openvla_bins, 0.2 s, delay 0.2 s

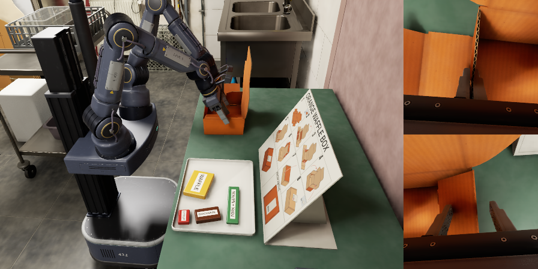R 98 -73 1250, 51 73 46, -8 57 -82, 62. L 118 -153 1478, 47 74 48, -7 57 -82, 2. Base. Camera 744, -4 -82 -57

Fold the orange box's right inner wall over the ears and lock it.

128 145 133 128 128 128 144 128 128 128 128 128 128 0 128 128 128
